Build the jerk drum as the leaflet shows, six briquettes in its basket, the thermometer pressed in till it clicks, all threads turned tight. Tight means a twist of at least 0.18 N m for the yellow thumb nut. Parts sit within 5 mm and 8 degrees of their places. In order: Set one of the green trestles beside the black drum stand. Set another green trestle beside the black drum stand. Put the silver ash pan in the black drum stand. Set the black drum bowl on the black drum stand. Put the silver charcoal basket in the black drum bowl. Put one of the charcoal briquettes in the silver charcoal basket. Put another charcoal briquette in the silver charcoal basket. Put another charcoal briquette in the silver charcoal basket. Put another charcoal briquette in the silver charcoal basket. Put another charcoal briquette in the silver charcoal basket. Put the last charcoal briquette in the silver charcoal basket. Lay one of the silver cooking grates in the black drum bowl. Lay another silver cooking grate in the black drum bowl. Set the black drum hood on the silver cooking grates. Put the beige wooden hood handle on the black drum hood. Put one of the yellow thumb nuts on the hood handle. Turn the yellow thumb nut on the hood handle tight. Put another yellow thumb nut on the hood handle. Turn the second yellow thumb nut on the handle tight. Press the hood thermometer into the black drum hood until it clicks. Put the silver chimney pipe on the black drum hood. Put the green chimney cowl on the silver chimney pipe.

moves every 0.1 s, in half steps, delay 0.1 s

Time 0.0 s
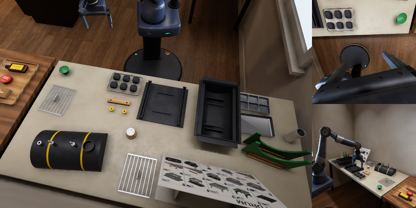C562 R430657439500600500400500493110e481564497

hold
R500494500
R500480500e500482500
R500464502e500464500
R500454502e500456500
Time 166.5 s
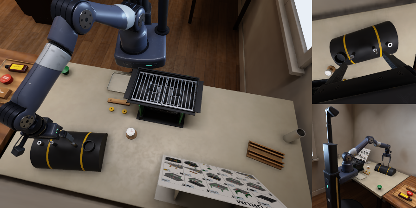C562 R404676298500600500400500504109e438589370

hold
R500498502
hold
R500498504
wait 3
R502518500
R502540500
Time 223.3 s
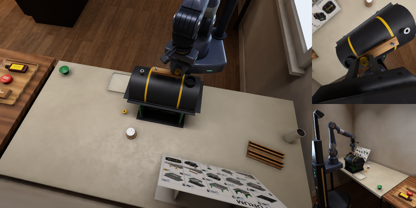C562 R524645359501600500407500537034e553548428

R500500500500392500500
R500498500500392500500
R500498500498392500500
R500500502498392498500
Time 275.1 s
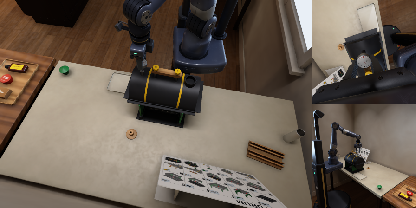C562 R488643367500600500521500598040e544549420

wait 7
R500502500
R498506500
R498510498
R498510498
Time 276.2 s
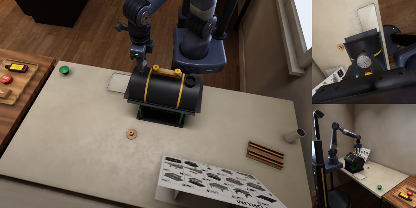C562 R488643367500600500521500598040e543549420

R500510500
R500510500
R498510500
R498510500
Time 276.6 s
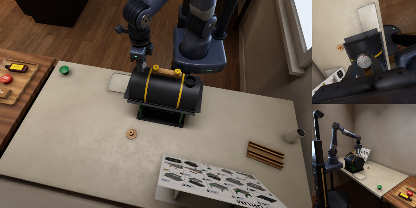C562 R487646367500600500521500598040e542550419

R500510500
R500510500
R500510500
R500510500
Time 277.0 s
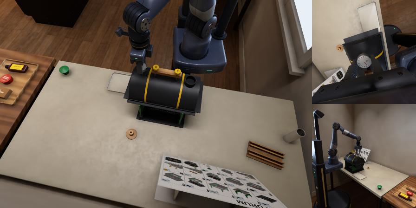C562 R487648367500600500521500598040e541550418

R500512500
R500514500
R500516498
R500514498
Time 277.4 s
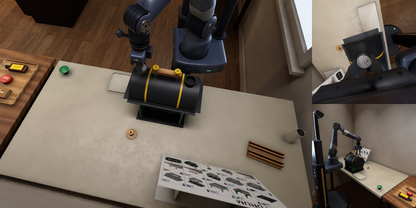C562 R487650367500600500521500598040e540550418

R500516498
R500520498
R500522498
R500526498
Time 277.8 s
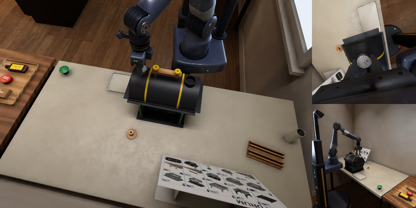C562 R487651367500600500521500598040e540550417

R500524498
R500526498
R500530498
R498500498
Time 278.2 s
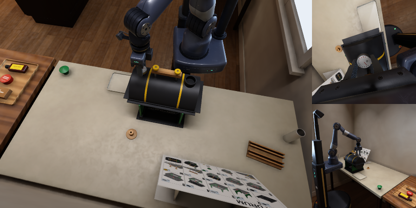C562 R487652367499600500521500598040e539550416

R500500498
hold
hold
hold
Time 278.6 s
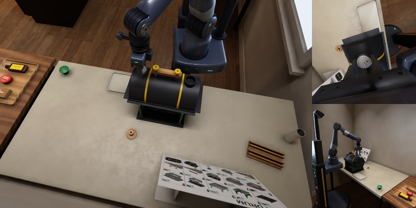C562 R487653367500600500521500598040e540551417

hold
hold
R500498500
R500496500
R500494500
R500492500
R500500500
R500500500
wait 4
R500500500500500500512
hold
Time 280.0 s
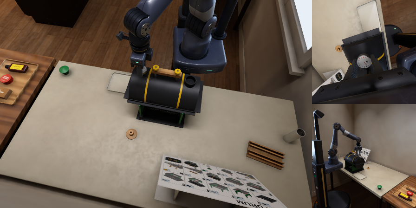C562 R487653367500600500521500598040e540550417

hold
hold
R502488500500498500500
R506462497500492500500
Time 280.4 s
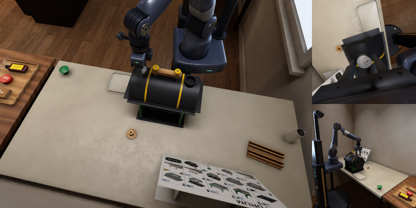C562 R487653367500600500521500598052e540550417

R521440491500484500510
R544428482500474500500
R567430474500468500500
R583444470500468500500
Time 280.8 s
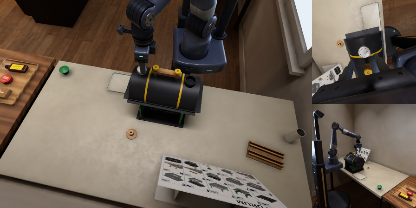C562 R492641365499600500509500600062e546549421

R595456468500470498500
R599472468502472498500
R605484467500474500500
R607494469500478500500
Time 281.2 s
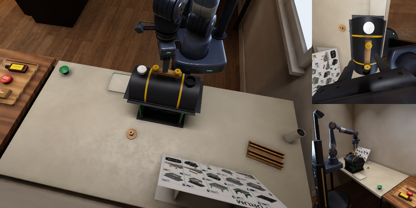C562 R512631358499600500486500599062e553548427

R605502471500480498500
R605510471500480498500
R605514473500482498500
R605518473500484498500
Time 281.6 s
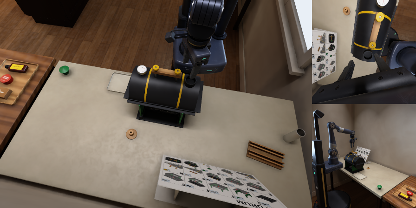C562 R535631351499600500469500595062e554548430

R605524473500486498500
R605528473500486498500
R603528471500486498500
R601530471500488498500
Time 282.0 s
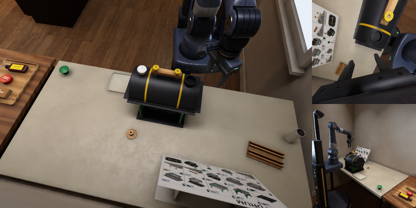C562 R558635345499600500458499591062e555548425

R601534473500488498500
R601536473500488498500
R599538472500488498500
R601538471500490498500
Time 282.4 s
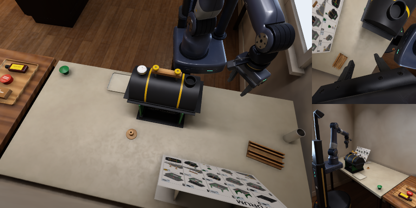C562 R581642339499600500450499586062e559550413

R599540472500490498500
R597542472500490498500
R597544472500490498500
R599544472498490498500
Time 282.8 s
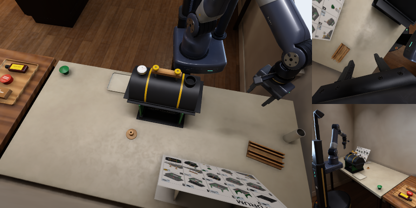C562 R603650333499600501443499582062e569554400

R596544474498492498500
R594546474500492500500
R593546472500492500500
R593548472500492498500
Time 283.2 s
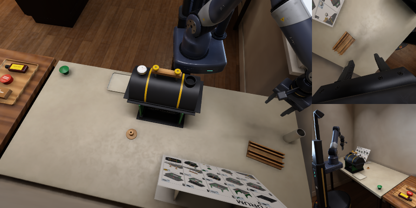C562 R625660327499600500437499578062e582563389

R593548472500492498500
R591548473500492498500
R591548473498490498500
R591552473498490498500
